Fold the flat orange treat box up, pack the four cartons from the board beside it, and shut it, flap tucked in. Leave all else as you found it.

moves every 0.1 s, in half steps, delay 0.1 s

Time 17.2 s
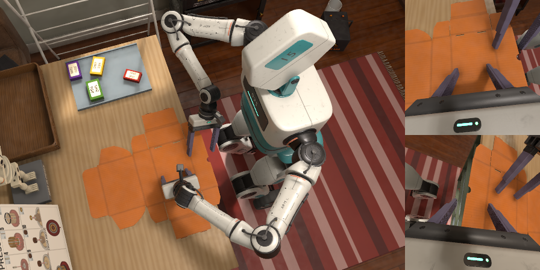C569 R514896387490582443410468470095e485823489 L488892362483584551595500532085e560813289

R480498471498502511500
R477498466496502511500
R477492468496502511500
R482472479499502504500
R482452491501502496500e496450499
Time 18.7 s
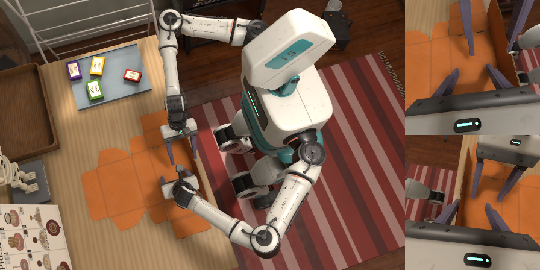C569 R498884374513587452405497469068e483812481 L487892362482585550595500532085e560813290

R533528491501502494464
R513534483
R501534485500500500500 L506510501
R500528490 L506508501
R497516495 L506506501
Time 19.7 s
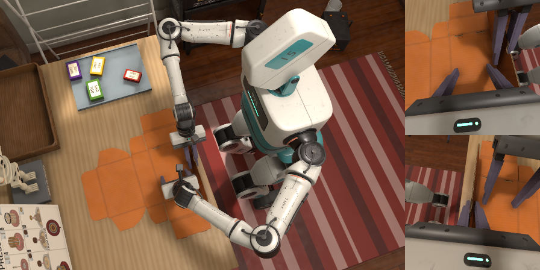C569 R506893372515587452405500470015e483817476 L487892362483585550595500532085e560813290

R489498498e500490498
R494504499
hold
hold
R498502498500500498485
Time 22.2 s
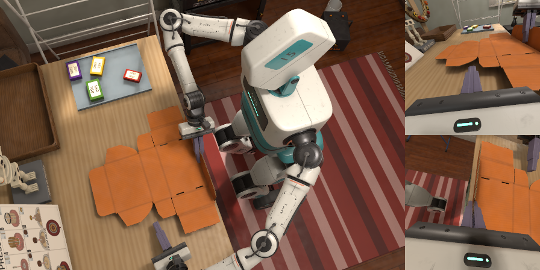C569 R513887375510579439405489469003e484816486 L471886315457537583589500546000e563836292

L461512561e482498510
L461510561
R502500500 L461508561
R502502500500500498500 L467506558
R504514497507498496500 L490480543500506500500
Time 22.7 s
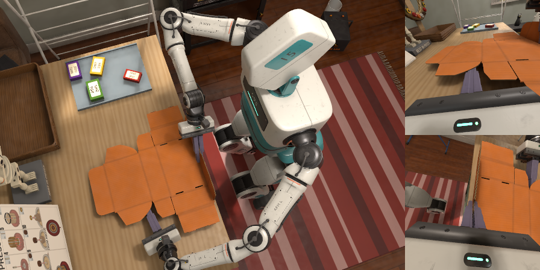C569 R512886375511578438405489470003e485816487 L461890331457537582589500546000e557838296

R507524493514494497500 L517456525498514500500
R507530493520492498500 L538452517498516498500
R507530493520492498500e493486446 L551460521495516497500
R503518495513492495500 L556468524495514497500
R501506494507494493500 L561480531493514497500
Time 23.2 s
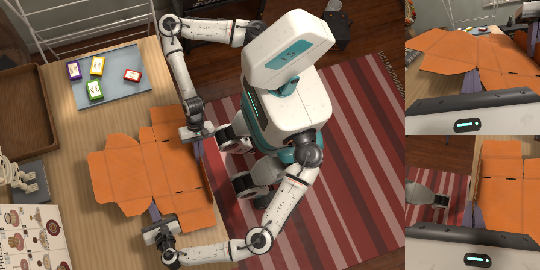C569 R513892375511586450405495471003e483815478 L466881337465540585592500538000e560833292

R497504495503496493500 L565494540491510496500
L567504542487506494500
L561504543484504493500
L550506537486504493500
L518518507491504494500
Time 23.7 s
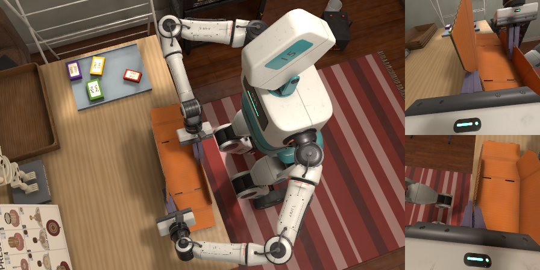C569 R513892375515586452404500471003e483815477 L481878344470550582594501534000e573826284

L490534469495504495500e475502509
R498504492498494509500 L484540438495502495500
R497504496497496515500 L492532426493500495500
R500504500498500511500 L500520449493500497500
L502508481
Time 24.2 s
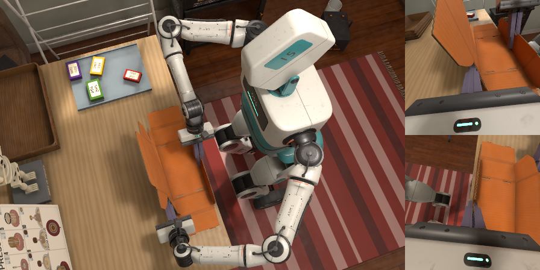C569 R513892374512586451406494467003e483814476 L481885334473556578595500532000e570826286

hold
hold
L522504479
L542502467
L541488500498500500500
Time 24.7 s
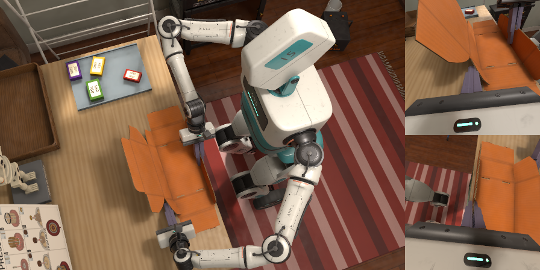C569 R513892374510586450406493468003e483814476 L483886330474557578595500532000e572826285

L524476548496500499500
L508480574493500497500
L493490577491502496500
L471496571489502494500e453478511
L455498560489500496500
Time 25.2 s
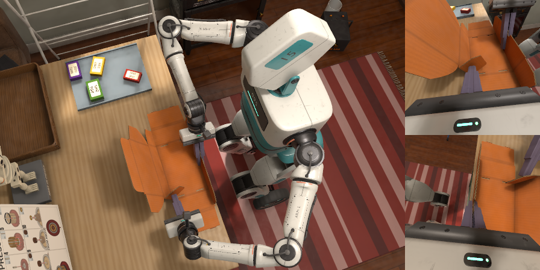C569 R513892374510586450405493468003e483814477 L488883340474562574595500533000e577822283

L468500533491500498500
L491500506
L512500479504500501500
L529500462509500502500
L537500452509500504500
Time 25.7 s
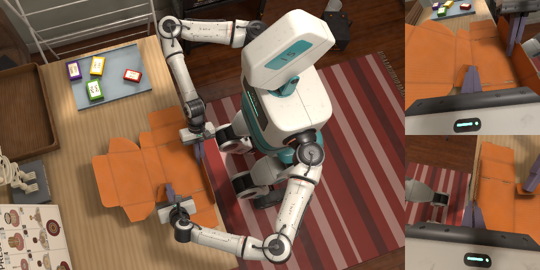C569 R513892374510586450405493468003e483814476 L483882347476566571595500532000e571820285

L542498453509500504500
L559494460509500502500
L579490466509500502500
L590488470
L593492474504502501500
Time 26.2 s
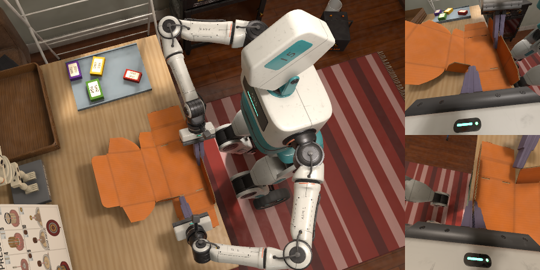C569 R513892374510586450405493468003e483814476 L498881335474559576594500533000e588821280

L592500480
L593508484
L594514490502500500500
L588518501
L564524534
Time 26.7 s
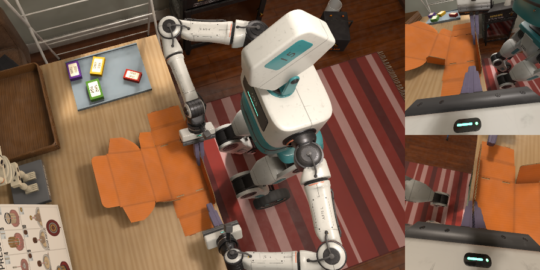C569 R513892374510586450405493468003e483814476 L524882330473558577594501533000e613818281

L531526563
L483520546
L442512518
L423506513e424516486
L421500526e423514491
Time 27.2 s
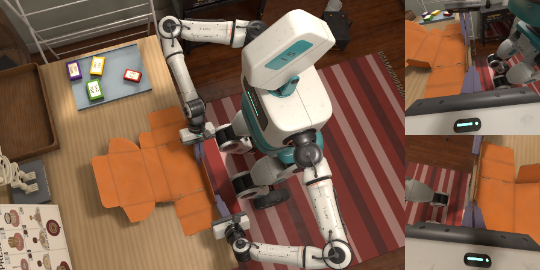C569 R513892374510586450405493468003e483814476 L527887339473557578595500532000e613818281

L425498541e424510495
L435500552e433512499
L472498563
L508496570
L515496546
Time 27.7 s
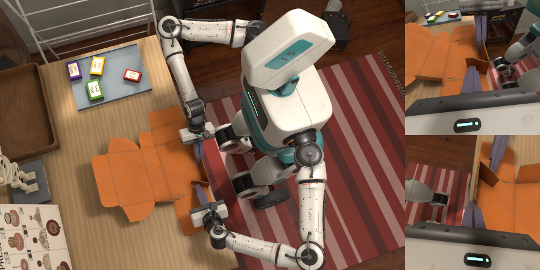C569 R513892374510586450405493469003e483814476 L510887351474558578595500532000e596821280

L504494509
L487484464
L475470427
L482466410
L494468405500500500510
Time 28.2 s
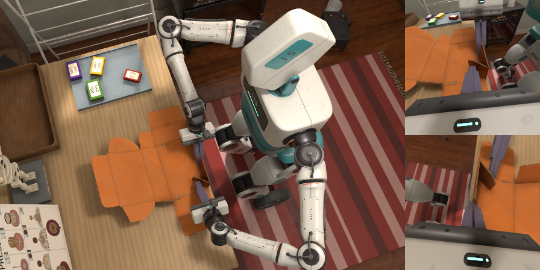C569 R513892374510586450405492468003e483814476 L509883349473557577595500533000e597821279

L497474403502500500509
L495482401502500500530
L491490402504500501500
L483494403505502503540e465502501
L479498404505502503540e449504502
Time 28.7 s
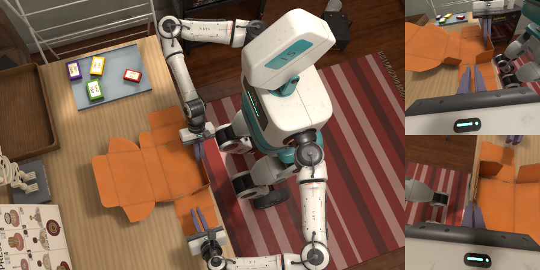C569 R513892374510586450405492468003e483814476 L507876322473556579595500533010e598820279

L477498405506500501540
L480500410506498501526
L481500416504498501500
L486500442502500502500
L493502475
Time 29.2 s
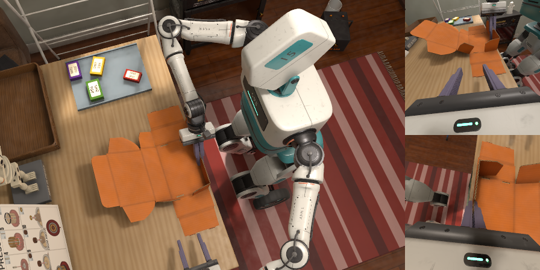C569 R513892374510586450405492468003e483814476 L502875297472550582595500532073e582823282

hold
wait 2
L498500500
hold
hold
R500500500500500498500
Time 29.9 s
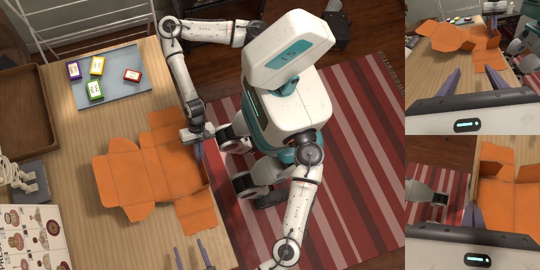C569 R513892374510586450405492468003e483814476 L501876294472550582595500532075e578824283

R500488502491500498500
R499474504481500498500 L496506503
R499466504475500497500 L469528518
R499466504476500494500 L443554540
R498480502485500495500 L441556565
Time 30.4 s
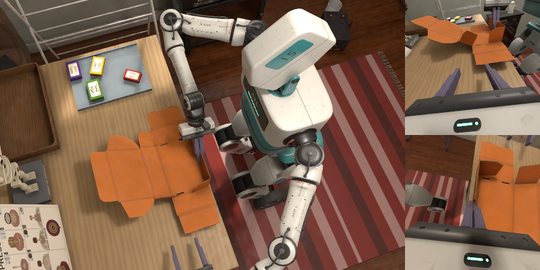C569 R513887375511579439405489469003e484816485 L497880297472550582595500532075e575825284

L453544583
L461536591500500500500e498506502
R502502498498500498500 L467530590
R501510496502500500500e497494486 L479514559
R501520496509500502500e495492473 L494500524
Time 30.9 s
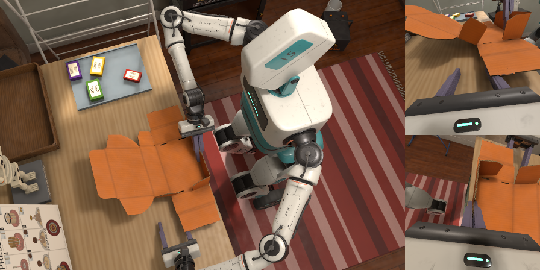C569 R513885375511577437405489470003e485816488 L485891319473550582595500531075e570830287

R503524495513500504500 L499492506
R503526495513500504500 L497490505
R502526498515500503500 L497490507
R502522498515500503500 L496490509
R500514500 L490488522495498497500
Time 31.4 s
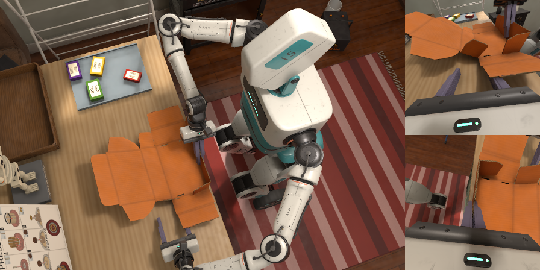C569 R513891374508584447406489469003e483815479 L484889322473550582595500532076e570829286

R500506502504498501500 L483486536492498491500
L478490545493502485500
L476496543496506480500
L482500532501516484500
L490500522502528491500
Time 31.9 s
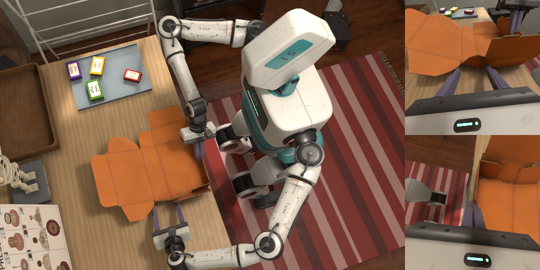C569 R513892375506586449405489469003e483814477 L480887331481557580595491529075e565826288

L494500520501534496500
L500498520502532498500
R505502497 L519494523504522497500
L537490521503510495500
R505504497502494491500 L547488519503502495500
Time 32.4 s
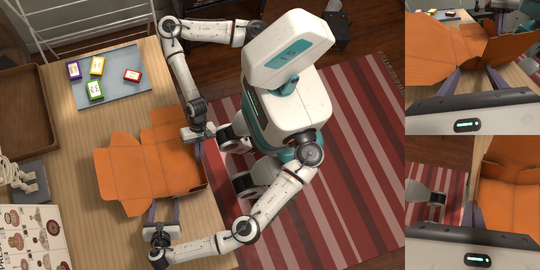C569 R512892375506586449405489471003e483814477 L481886336504556583599486505076e548828300

R505504497505494485500 L549488521
R503504495 L547486523500500508500
L541480522497504517500e565476459
L524476520502508502500e514482489
R503504495502492498500 L507474517510510480500
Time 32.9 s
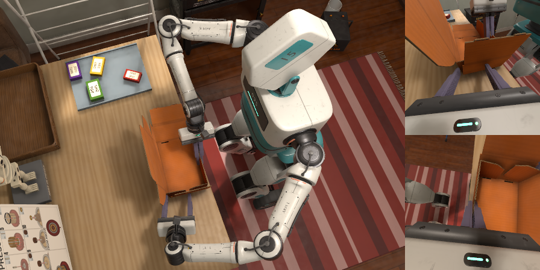C569 R513892375510586450404495471003e483814477 L493882339501558581599491506076e564823288

L501478516513510471500
L500478518514506469500
L496480521515496471500
L495484525511486475500
L495486525508478480500
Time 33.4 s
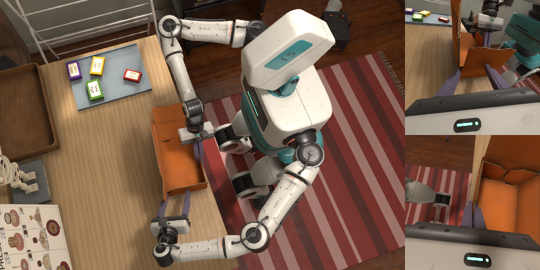C569 R513892375512587451404497471004e483814477 L491876341513548587594465506076e554824294

L497488525506476480500
L496492523505476483500
L496496521502474487500
L498500523495476497500
L500506522487480507500
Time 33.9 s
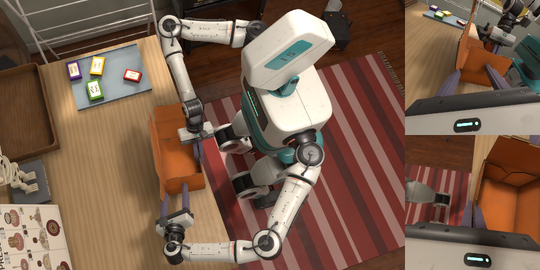C569 R512892375512587451404497471005e483814477 L489874344495547588583453529076e563822288

L504510522485486517500
L506514521484492523500e546484483
L505522517483498528500
L503524514483502528500
L505518513489504518500
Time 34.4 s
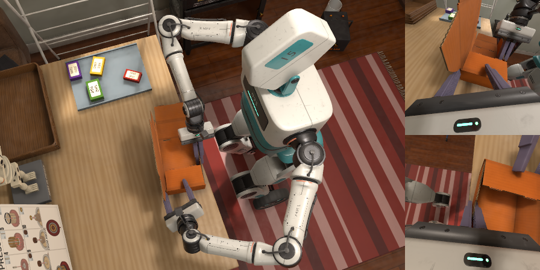C569 R513892375511587451404496471005e483814477 L489876346474556578585474547078e577818282

hold
hold
hold
hold
R503504493500492498523
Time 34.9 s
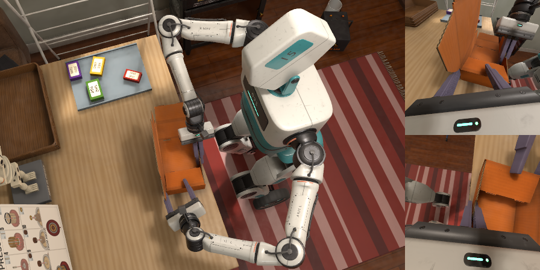C569 R513892375511587451404496471005e483814477 L489876346472557577585477547077e579818282

hold
hold
hold
R499502496
hold
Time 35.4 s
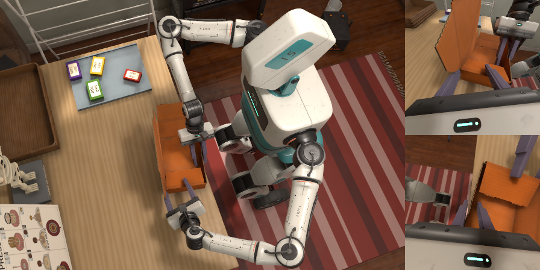C569 R513893375513587452405497469029e483814477 L489877348472557577586479546077e579818282

R499496496
R499462496
R498422498e503450505
R498404500
R497410495500500500486
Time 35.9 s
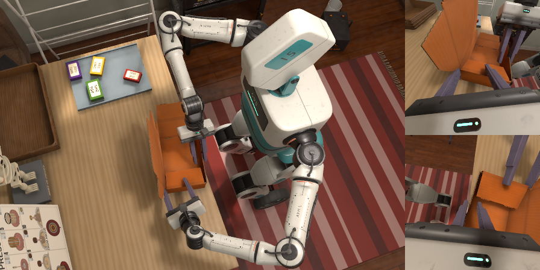C569 R513882374513586452405497468028e483809477 L489877348472557577586480546076e579818282

R486446468502506500500
R470484439505514497472
R463502426505518497500
R464508430505518497500
R477522458
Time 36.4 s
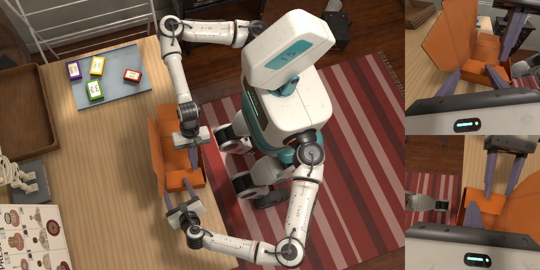C569 R506872361510588454402499478000e484802468 L489877348472557577587480546076e579818282

R491538485
R498546500
R500544500 L501506496
R500528500 L500488490
L502466477
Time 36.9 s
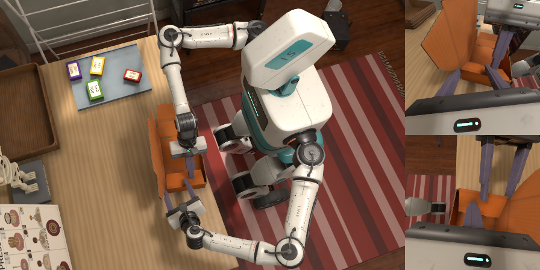C569 R505881357509588453402500480000e484807461 L489877348472557577587480546076e579818282

L507472442498500500500
L514490416498502502500
L527510440500512510500
L533522481502524518500
L535526501500528520500
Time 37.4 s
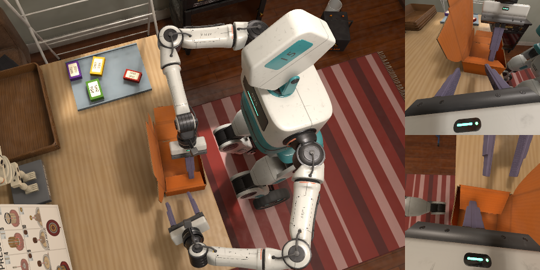C569 R504882358509588453402500481000e484808462 L494874334474556578590485540075e584818281

L531524504500528520500
L525516503502528522500
L517508505505526524500e486506503
Re501492496 L509498506505524526500e484506503
L502490508507522527500
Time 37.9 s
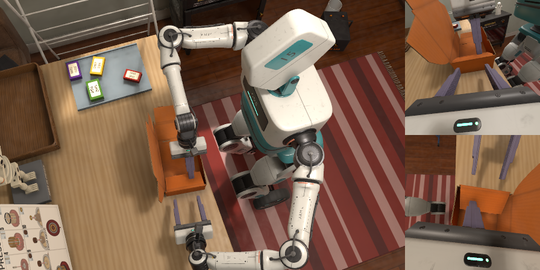C569 R504882358509588453402500481000e484808461 L500878335484550585599505515075e583821281

L500488508509522527500
L498486509507522527500
L498484509507522525500
L498486509509522525500
L498486509509522527500
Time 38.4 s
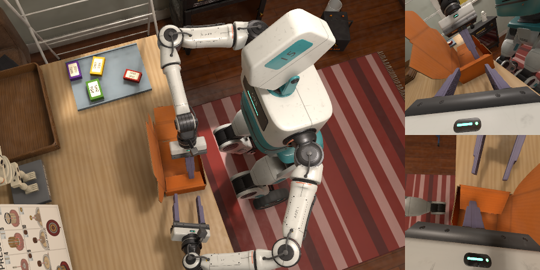C569 R504882358509588454402500481000e484807461 L500874337491540591595530496075e578825283

L496488513509520525500
L492500534505512515500
L488514555
L492530544
L498540519
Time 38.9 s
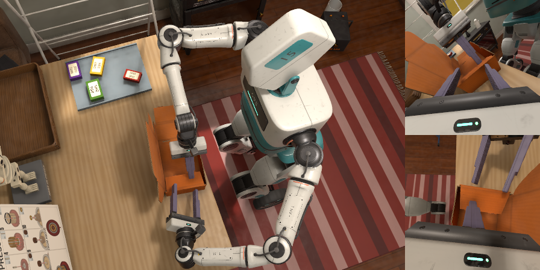C569 R504882358509588454402500481000e484807461 L498874346497534594589544487075e572829285

L499530504
hold
hold
R500502498
R495514495 L498502502
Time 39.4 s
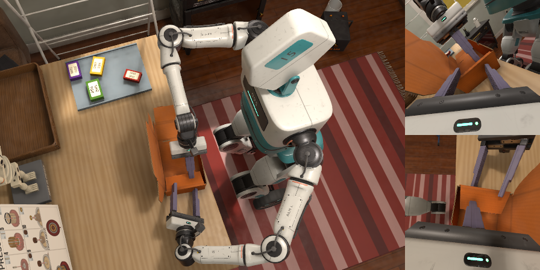C569 R504883358509588454402500481000e484807461 L498879347497534594589544486076e571832286

R492526491500502500500
R493532485 L496502503
R499530476 L494502501
R502524469 L492502502
R506514466 L490502502
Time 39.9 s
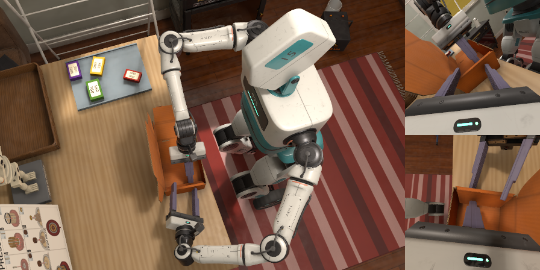C569 R504889354509589454402500481000e484811458 L498879347497534594589544486076e570832287

R508504466 L492502512
R510502467 L492504522
R509500474
hold
L495504517
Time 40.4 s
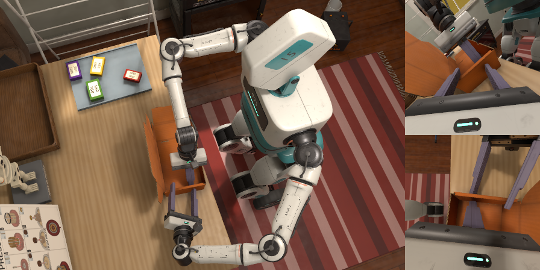C569 R504891351508590456402500482000e485812452 L497879347498535594588544485077e569832287

hold
L497504515
R502496489494496499500 L496510509502492498500
R499498494494494499500 L498516502503490495500
R499498496 L500524500503490493500e505500497
R499500496 L502532498500492492500e506502499
L505540497498492488500
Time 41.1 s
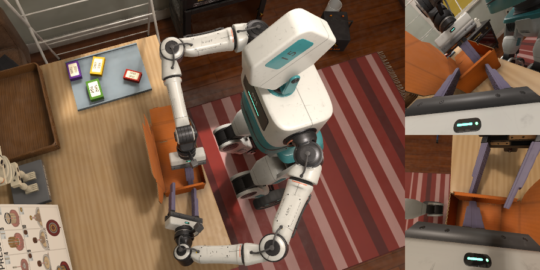C569 R504891351509589455402500479000e485813453 L497879347496533594589545488077e570832287

L505546497497492486500
L505548495
L505546495493494485500
L505546495
L505546495493494483506
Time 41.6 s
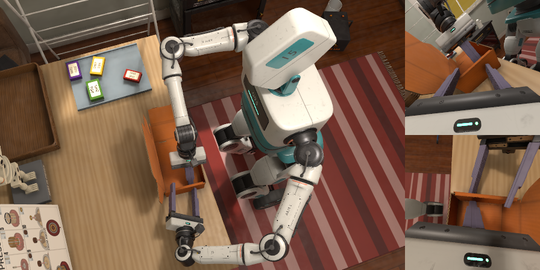C569 R504891351509589455402499479000e485813453 L497879347495531595588546490079e570833287

hold
hold
L501532496491490485500
R499498494 L499518496492488489500
R500498498 L497506496495490493500
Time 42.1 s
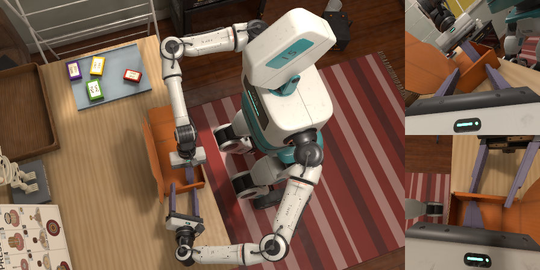C569 R504891351509589455402500479000e485813453 L497880347495532595588546490079e571832287

R500498500500500500500 L497496496497494496500
R498498500 L497494496
L498498498
R499498496498496500500 L500508502500498498500
R501498494498492498500 L501518504501498496500
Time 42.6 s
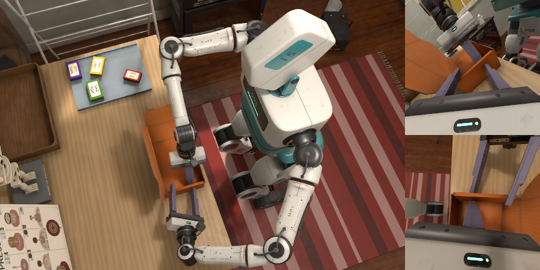C569 R504891352509589455402500479000e485813454 L496879347492534594589544492075e573831286

R501498496498494498500 L503524504501498494500
L504532501498498492500
R499502496 L506540501498496490500
R499502496 L508546500498496488500
L508546500
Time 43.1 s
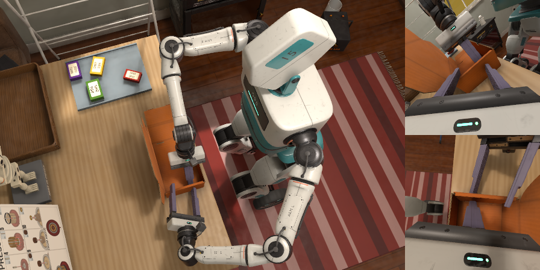C569 R504891352511588455403500476000e485814454 L497880347491532594589544494078e573832286

L508546500493498485506
hold
hold
hold
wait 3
L502510498494494489510
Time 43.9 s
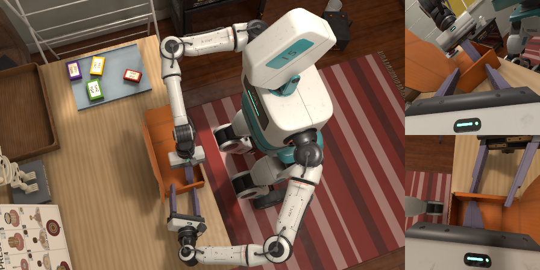C569 R504891352511588455403500476000e485814454 L497880347490531595589546494078e573833286

R498498500500498498500 L498476490493490493505
R491488518500494500500 L507452462496490489500e527460482
R484472542500490500500 L518444435498490482503
R481446547 L525460442497486474500
R484424544500498500500 L528474468492482471482
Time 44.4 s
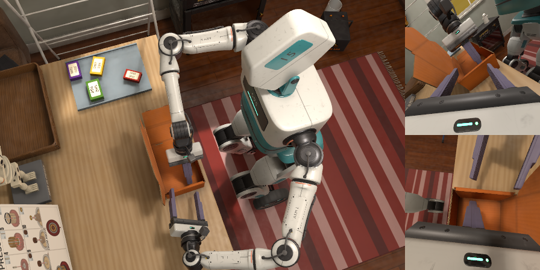C569 R502888356513588455404500472000e484813459 L498872339486535593592539499088e579826283

R487420547498500500500 L529482492486482472500
R483430556496500499500 L530486508483482475492
R475454570493500495500 L530488517483480477500
R470478583489500494500e511508606 L530488519481480477492
R469492590487498494500 L529490525481480477500
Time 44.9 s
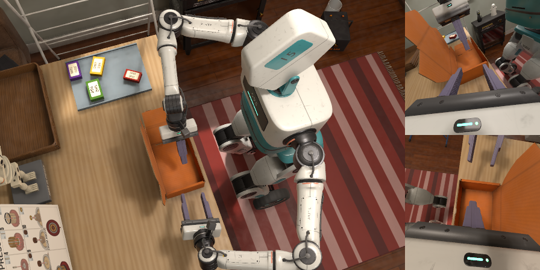C569 R497869371514586452404500471000e484806479 L506866337480550584598516513062e593818279

R469496590485498495500 L525492532479482478491
R468498588485500495500 L521498543476484480500
R466498586487500494500 L515504556474486483492
R457502584487500494500 L506512574471490487500
R450510577485500495500 L497520588470494492493
